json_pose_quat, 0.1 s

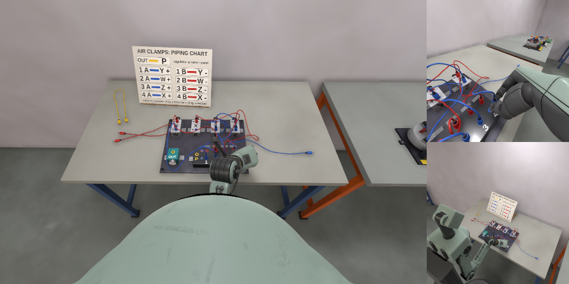R 509 -101 107, 46 17 -87, 33 -94 -1, 0, tips 21 42 149, 22 70 151, 8 54 75, -14 52 67. Base. Head 0 56. Camera 101 0 811, 56 0 -83, 0 -100 0
{"arm": {"position": [0.509, -0.101, 0.107], "rotation": [0.048, -0.954, -0.162, -0.248], "gripper": 0.000, "thumb": [0.021, 0.042, 0.149], "index": [0.022, 0.070, 0.151], "middle": [0.008, 0.054, 0.075], "ring": [-0.014, 0.052, 0.067]}, "base": [0.000, 0.000, 0.000], "head": [0.001, 0.977]}

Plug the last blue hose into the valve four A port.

{"arm": {"position": [0.517, -0.097, 0.093], "rotation": [0.039, -0.953, -0.164, -0.252], "thumb": [0.022, 0.052, 0.146], "index": [0.023, 0.060, 0.148], "middle": [0.008, 0.054, 0.076], "ring": [-0.014, 0.052, 0.068]}}
